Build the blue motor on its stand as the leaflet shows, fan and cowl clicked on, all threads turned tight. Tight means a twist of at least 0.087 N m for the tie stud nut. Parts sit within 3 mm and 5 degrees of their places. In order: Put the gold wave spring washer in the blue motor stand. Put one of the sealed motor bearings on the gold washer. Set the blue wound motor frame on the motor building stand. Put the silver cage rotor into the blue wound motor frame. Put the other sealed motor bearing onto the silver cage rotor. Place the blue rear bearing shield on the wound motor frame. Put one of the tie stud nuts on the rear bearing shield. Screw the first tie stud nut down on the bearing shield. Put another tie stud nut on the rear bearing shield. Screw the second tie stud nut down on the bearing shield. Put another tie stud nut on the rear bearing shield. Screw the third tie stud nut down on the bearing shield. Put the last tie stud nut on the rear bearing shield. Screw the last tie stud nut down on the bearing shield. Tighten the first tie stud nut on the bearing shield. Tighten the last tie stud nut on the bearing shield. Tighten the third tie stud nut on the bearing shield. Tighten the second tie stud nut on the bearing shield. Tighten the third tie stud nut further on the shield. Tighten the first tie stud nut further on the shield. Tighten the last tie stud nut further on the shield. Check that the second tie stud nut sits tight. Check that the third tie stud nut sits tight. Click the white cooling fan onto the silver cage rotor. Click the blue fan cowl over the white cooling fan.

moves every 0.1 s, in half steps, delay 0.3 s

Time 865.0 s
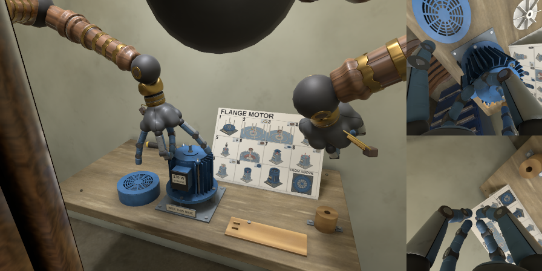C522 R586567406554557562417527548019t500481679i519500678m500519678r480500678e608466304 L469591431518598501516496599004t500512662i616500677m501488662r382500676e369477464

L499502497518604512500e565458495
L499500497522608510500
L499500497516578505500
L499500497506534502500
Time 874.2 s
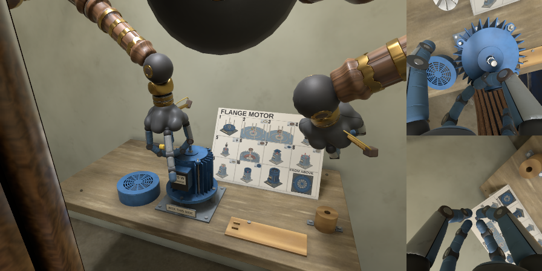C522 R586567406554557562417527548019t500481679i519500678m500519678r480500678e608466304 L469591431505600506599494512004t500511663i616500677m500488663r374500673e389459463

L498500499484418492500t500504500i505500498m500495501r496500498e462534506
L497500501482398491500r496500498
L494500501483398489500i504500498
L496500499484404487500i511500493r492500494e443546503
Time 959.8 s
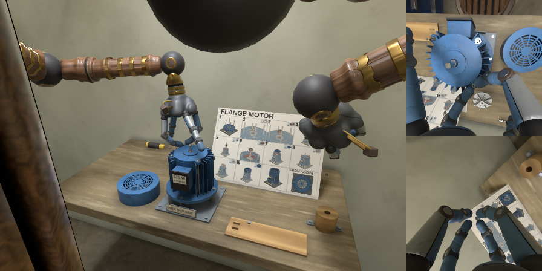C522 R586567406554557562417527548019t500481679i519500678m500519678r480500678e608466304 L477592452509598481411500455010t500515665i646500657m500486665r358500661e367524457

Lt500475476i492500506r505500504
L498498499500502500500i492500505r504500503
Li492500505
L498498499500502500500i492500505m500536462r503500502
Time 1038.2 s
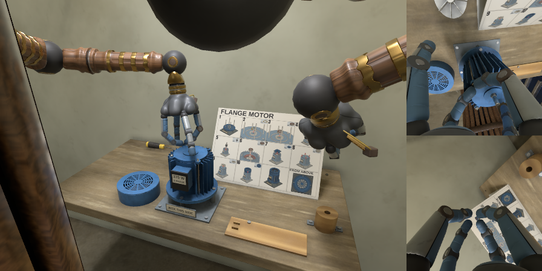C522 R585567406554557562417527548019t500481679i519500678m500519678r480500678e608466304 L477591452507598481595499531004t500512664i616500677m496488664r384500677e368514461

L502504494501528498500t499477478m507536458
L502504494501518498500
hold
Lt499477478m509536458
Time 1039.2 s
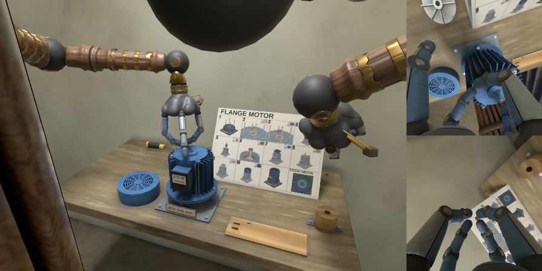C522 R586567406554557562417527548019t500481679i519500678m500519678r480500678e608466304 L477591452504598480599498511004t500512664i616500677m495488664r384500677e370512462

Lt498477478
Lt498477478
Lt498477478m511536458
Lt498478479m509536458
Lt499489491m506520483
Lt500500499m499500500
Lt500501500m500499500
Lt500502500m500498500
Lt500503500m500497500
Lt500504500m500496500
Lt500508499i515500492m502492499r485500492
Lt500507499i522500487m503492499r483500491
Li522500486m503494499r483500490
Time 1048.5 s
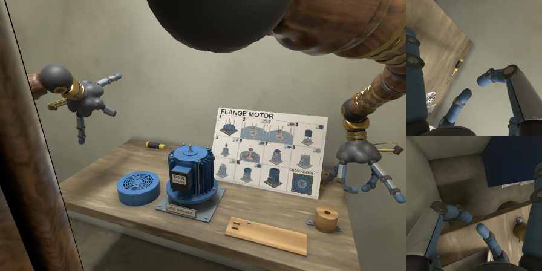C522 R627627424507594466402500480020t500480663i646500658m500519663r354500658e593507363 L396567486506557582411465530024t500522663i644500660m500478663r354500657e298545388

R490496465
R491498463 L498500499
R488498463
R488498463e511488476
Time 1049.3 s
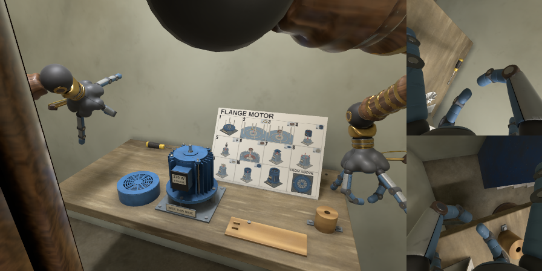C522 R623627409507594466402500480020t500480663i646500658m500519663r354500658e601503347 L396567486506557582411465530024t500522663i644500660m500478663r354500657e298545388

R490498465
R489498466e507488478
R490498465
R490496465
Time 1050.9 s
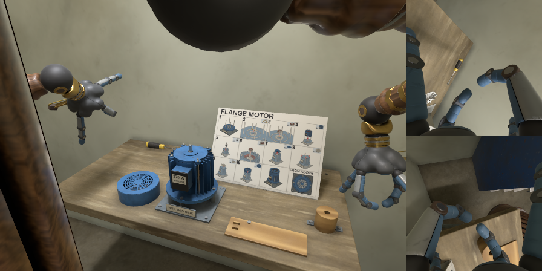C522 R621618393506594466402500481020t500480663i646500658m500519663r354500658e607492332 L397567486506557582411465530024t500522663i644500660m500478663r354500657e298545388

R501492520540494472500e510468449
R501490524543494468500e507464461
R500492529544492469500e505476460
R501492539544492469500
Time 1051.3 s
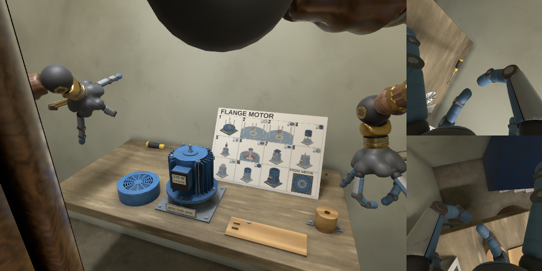C522 R622617396517596480403513480020t500480663i646500658m500519663r354500658e608489326 L397567486506557582411465530024t500522663i644500660m500478663r354500657e298545388

R503492545544492469500
R506490552539494473500
R508490553513498492500e498540506
R512486558486502510500e495522552
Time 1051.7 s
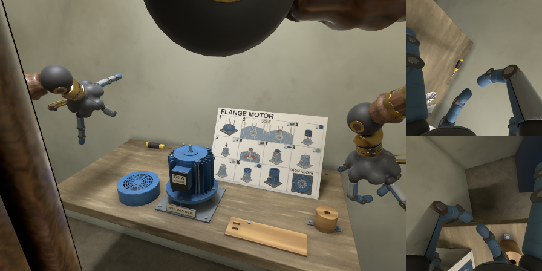C522 R623616405539591512410541483020t500480663i646500658m500519663r354500658e610485317 L396567486506557582411465530024t500522663i644500660m500478663r354500657e298546388

R511486560471506522500e490524573
R507490550465506525500e486538579
R506492538463506526500e480550580
R506494530462506528500e473546595
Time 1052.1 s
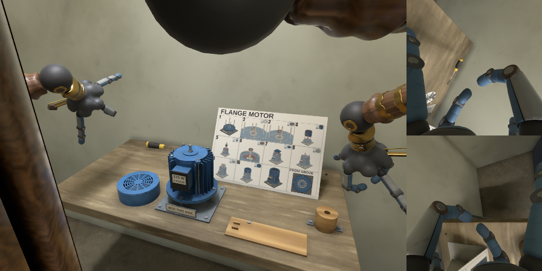C522 R626613417541590515411543484020t500480663i646500658m500519663r354500658e609492318 L397567485505557582411465530024t500522663i644500660m500478663r354500657e298545388

R507496529465506525500
R508502532473504518500
R510506533482502512500
R511508534484502509500
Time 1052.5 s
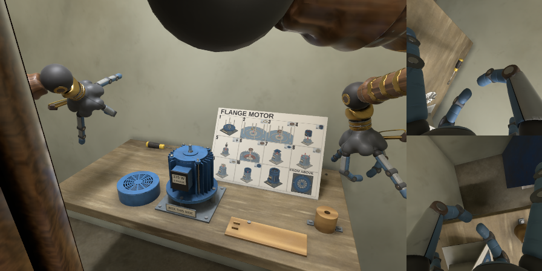C522 R627613424521597487404518480020t500480663i646500658m500519663r354500658e605500336 L397567486505557582411465530024t500522663i644500660m500478663r354500657e298545388

R512510532484502509500
R511510534487502508500
R511514534492502504500
R513516535
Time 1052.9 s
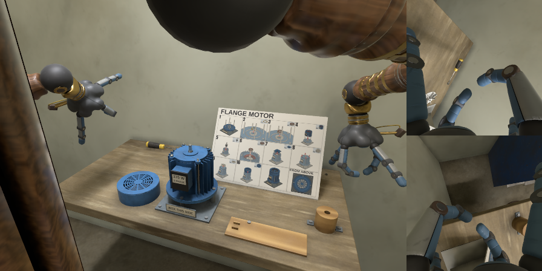C522 R629614431510595472402505480020t500480663i646500658m500519663r354500658e597507355 L396567486505557582411465530024t500522663i644500660m500478663r354500657e298545388

R510510521498500499500
R504502505
hold
hold
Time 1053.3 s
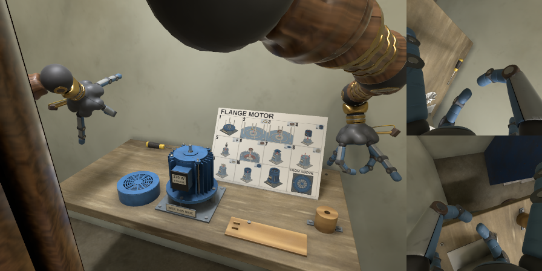C522 R631618439505594466402499481020t500480663i646500658m500519663r354500658e584514374 L396567486505557582411465530024t500522663i644500660m500478663r354500657e298545388

hold
hold
R489510491501500498500
R481522485
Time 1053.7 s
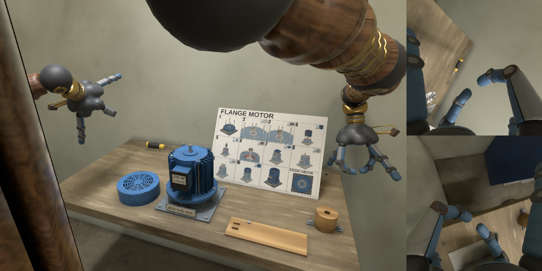C522 R632618439506594466402499481020t500480663i646500658m500519663r354500658e581515377 L396567485506557582411465530024t500522663i644500660m500478663r354500657e298545388

R486530486501500498500
R491530492
R494528494
R498524496
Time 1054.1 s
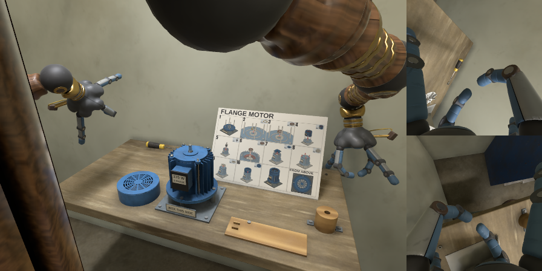C522 R630621438507594466402500481020t500480663i646500658m500519663r354500658e583516374 L396567486506557582411465530024t500522663i644500660m500478663r354500657e298545388

R498512499
Rr498500498
hold
R499500494
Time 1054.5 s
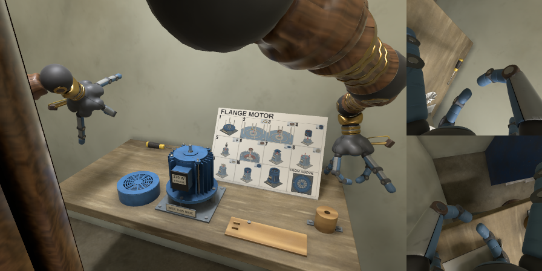C522 R629627438507594467402501481020t500480663i646500658m500519663r353500657e581520375 L396567486506557582411465530024t500522663i644500660m500478663r354500657e298545388

Rr499500499
R497500491e494498508
R494502484
R492500473r499501499
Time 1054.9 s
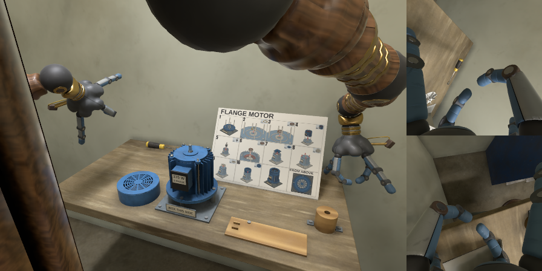C522 R629627437507594467402501481020t500480663i646500658m500519663r353500656e581520374 L396567486506557582411465530024t500522663i644500660m500478663r354500657e298545388

R490500465
R490500460
R489500462r501500500
R490498465
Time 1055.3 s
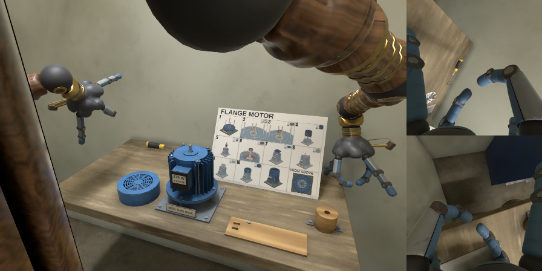C522 R628628434507594468402501481020t500480663i646500658m500519663r351500655e585518370 L396567486506557582411466530024t500522663i644500660m500478663r354500657e298545388

R490498465
R489500462r502500501e514494476
R489500462r500500499e513492477
R491500463r500501499e510496481
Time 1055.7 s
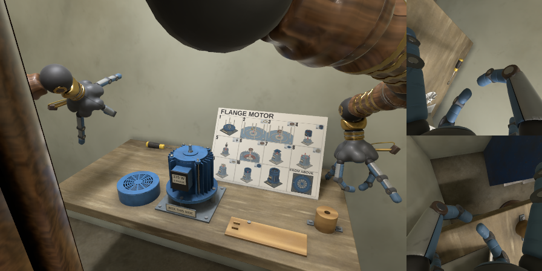C522 R626628426507594468402501481020t500480663i646500658m500519663r353500657e592516360 L396567486506557582411465530024t500522663i644500660m500478663r354500657e298545388

R491502463r499501498
R491502463r498501497
R490502465r497500495
R491500463r496500494
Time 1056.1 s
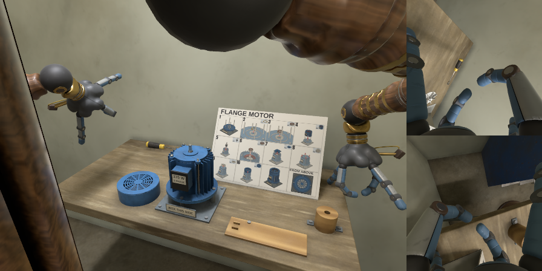C522 R624628419507595468402501481020t500480663i646500658m500519663r356500659e597513351 L396567486506557582411465530024t500522663i644500660m500478663r354500657e298545388

R489500462r494500493
R491500463r494500492
R491500463r493500492e506494487
R490500465r493500491
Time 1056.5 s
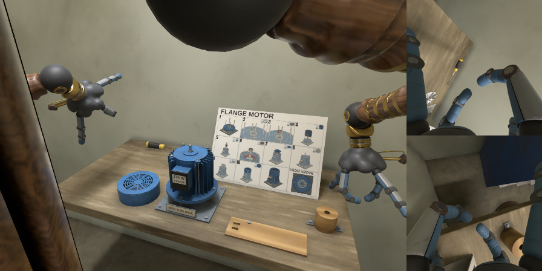C522 R622628411507595468402501481020t500480663i646500658m500519663r355500658e601513343 L396567486506557582411465530024t500522663i644500660m500478663r354500657e298545388

R490500465r494500492
R490500465r493500491
R490498465r493500491
R490498465r493500491
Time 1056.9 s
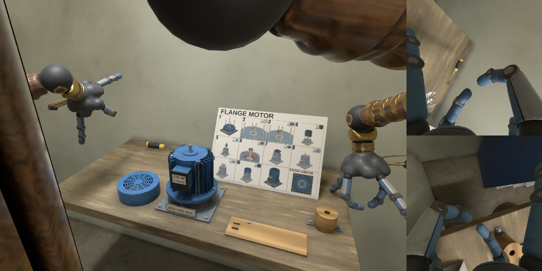C522 R620628404507594468402501481020t500480663i646500658m500519663r351500654e603511337 L396567486506557582411465530024t500522663i644500660m500478663r354500657e298545388

R490498465r496500495
R490494467r501500500e507490483
R493486474r503500504
R496472488r503500503
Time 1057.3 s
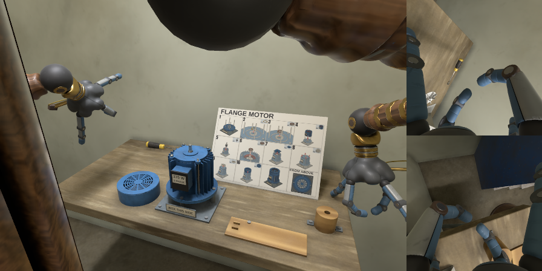C522 R618628396507594467402501481020t500480663i646500658m500519663r347500651e605510330 L396567486506557582411465530024t500522663i644500660m500478663r354500657e298545388

R503462499r502500502
R511460509r502500502
R516464515r502500502
R509478511
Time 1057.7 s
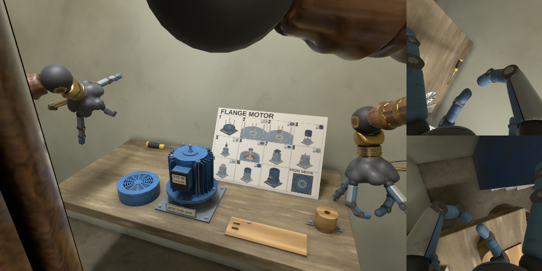C522 R617624392507594467402501481020t500480663i646500658m500519663r352500655e607507325 L397567486506557582411465530024t500522663i644500660m500478663r354500657e298545388

hold
hold
R491496496504518493500
R481496497510540488500e502500482
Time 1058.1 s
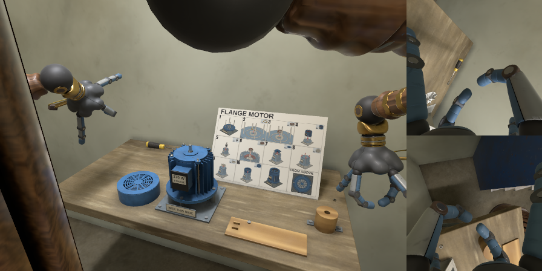C522 R619618395507594466402500481020t500480663i646500658m500519663r354500657e607504326 L396567486506557582411465530024t500522663i644500660m500478663r354500657e298545388

R473494501515558484500e503502473
R468492505519572482500e503510463
R467492514521582483500e500518467
R472492525522586486500e498522477
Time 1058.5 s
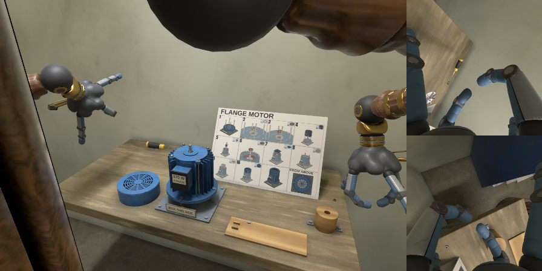C522 R617618395507595470400507501020t500480663i646500658m500519663r354500657e608503323 L397567486506557582411465530024t500522663i644500660m500478663r354500657e298545388

R477492542520588487500e496526492
R484492557519588489500e493530507
R492492581520588492500e489536531
R501496599521588494500e486538551
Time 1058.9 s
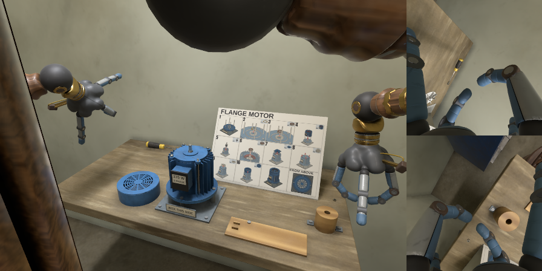C522 R610616400504598482422514561020t500480663i646500658m500519663r354500657e608506316 L396567485506557582411465530024t500522663i644500660m500478663r354500657e298545388

R504516603518582498500e481542562
R507536591514568500500e475548563
R503550557510542499500e477544545
R502552523506518499500e481538521
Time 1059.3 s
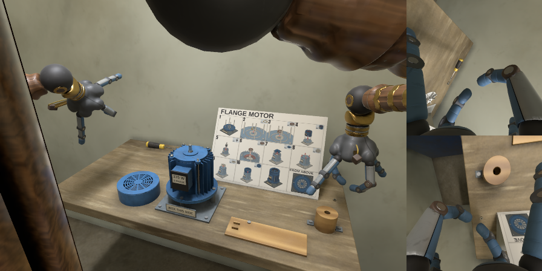C522 R610616419502600494478506597020t500480663i646500658m500519663r354500657e606513322 L396567486505557582411465530024t500522663i644500660m500478663r354500657e298545388

R501534503e490522508
hold
hold
hold
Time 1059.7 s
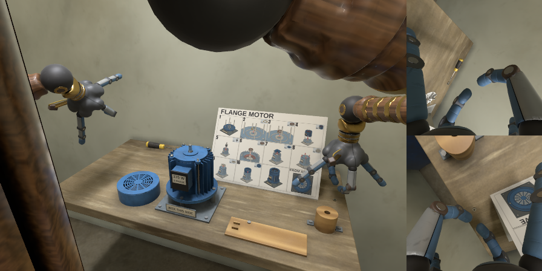C522 R610626430500600499505501600020t500480663i646500658m500519663r354500657e601522331 L396567486506557582411465530024t500522663i644500660m500478663r354500657e298545388

hold
hold
hold
R498500499
hold
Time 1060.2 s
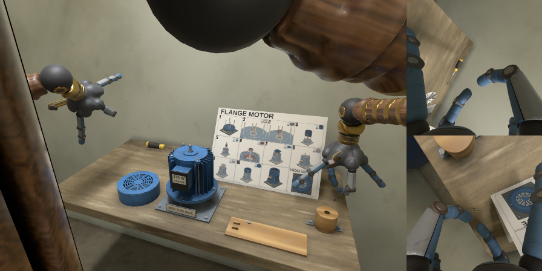C522 R610627430501600500504500600020t500480663i646500658m500519663r354500657e601523331 L396567486506557582411465530024t500522663i644500660m500478663r354500657e298545388

hold
R500498500
hold
R498506499
R499524497502496501500
R499538497
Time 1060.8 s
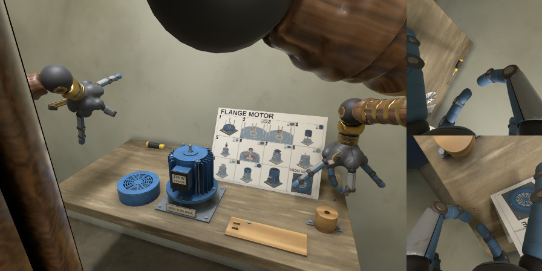C522 R610627430501600500504500600020t500480663i646500658m500519663r354500657e601523332 L396567486506557582411465530024t500522663i644500660m500478663r354500657e298545388

R499542497
R499540497500498500500
R499532497e490514512
R499520497e493506510
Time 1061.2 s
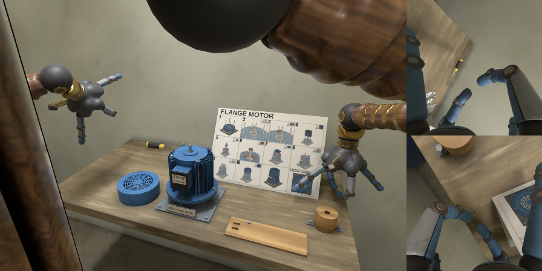C522 R610632430500600500503500600020t500480663i646500658m500519663r354500657e600526332 L396567486506557582411465530024t500522663i644500660m500478663r354500657e298545388

R498508499
hold
hold
hold
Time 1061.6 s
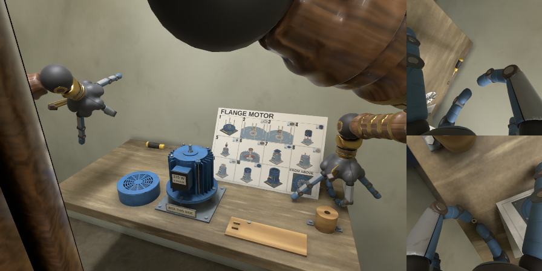C522 R610639430500600500502500600019t500481663i646500658m500519663r354500657e598529334 L396567486506557582411465530024t500522663i644500660m500478663r354500657e298545388

Rt500505500m500496500
hold
Rm500496500
Rt500504501m500496501
Rt500504501m500496501
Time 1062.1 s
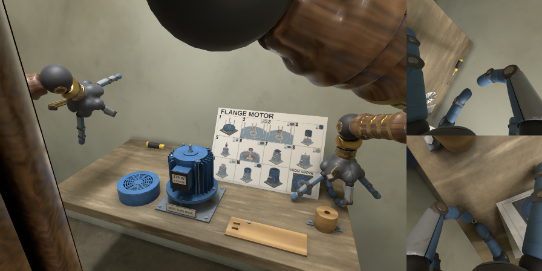C522 R610639430500600500502500600014t500484662i646500658m500517662r354500657e598529334 L396567486506557582411465530024t500522663i644500660m500478663r354500657e298545388

Rt500504501m500496501
Rt500500499m500499498r501500501
Rt500501497i494500505m500496496r504500504
Ri492500506r507500506
